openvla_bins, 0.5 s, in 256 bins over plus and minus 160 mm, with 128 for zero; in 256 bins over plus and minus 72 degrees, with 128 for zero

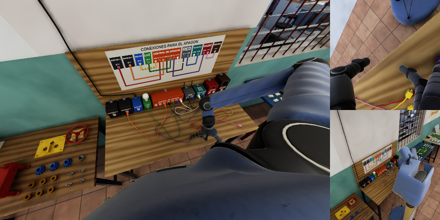R 340 235 844, 29 69 66, -81 -19 56, 119, tips 0 -52 177, 15 129 153, -15 51 178. Base. Head -20 54. Camera 879, 0 -58 -81

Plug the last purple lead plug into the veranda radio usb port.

134 130 127 128 128 128 200 128 128 128 128 127 129 128 128 128 128 128 128 128 128
